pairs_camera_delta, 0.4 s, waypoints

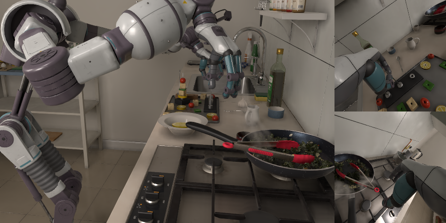R 148 -68 869, -3 95 30, 39 29 -88, 76, tips 21 10 153, 30 106 155, 5 106 155. L 221 -147 1562, 6 97 23, -93 -3 36, 0, tips 24 -47 134, 28 -67 135, 9 -56 79. Base. Camera 480, 0 -95 -32

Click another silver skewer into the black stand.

R: position x=+0 y=+0 z=+0 grip=+1 thumb thumb_x=+0 thumb_y=+0 thumb_z=+0 index index_x=+0 index_y=+1 index_z=+0 middle middle_x=+0 middle_y=-1 middle_z=+0 | L: position x=+0 y=-4 z=-1 thumb thumb_x=+1 thumb_y=-6 thumb_z=-3 index index_x=+0 index_y=+5 index_z=-2 middle middle_x=+0 middle_y=+0 middle_z=+0 | base forward=+0 left=+0 turn_left=+0.0
